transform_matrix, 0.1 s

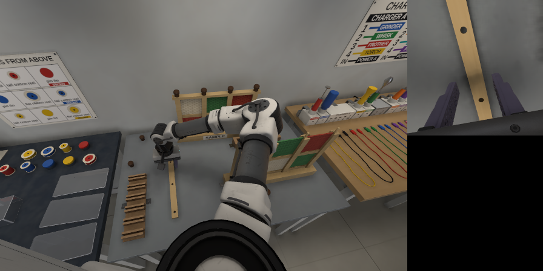R 611 273 778, 0 1 -100, -43 90 1, 48. Base. Head 14 48. Camera 246 19 1454, 65 16 -74, 24 -97 0
matrix: -0.903 -0.431 -0.004 0.611 -0.431 0.902 0.009 0.273 0.000 0.010 -1.000 0.778; gripper: 0.048
base: 0.000 0.000 0.000
head: 0.243 0.837

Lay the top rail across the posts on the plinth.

matrix: -0.902 -0.431 -0.003 0.613 -0.431 0.902 0.010 0.274 -0.002 0.011 -1.000 0.746
